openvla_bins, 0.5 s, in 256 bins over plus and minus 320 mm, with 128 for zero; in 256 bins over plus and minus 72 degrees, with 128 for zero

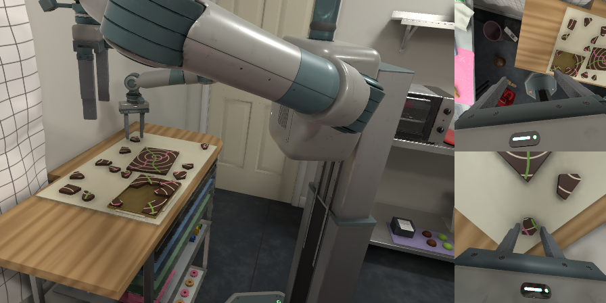R -443 -76 1573, -10 91 40, -89 10 -45, 55. L -286 -105 727, -10 91 40, -14 -41 90, 128. Base. Camera 634, 10 -91 -40

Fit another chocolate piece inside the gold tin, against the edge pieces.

128 129 128 128 128 128 110 128 128 128 128 128 128 255 128 128 128
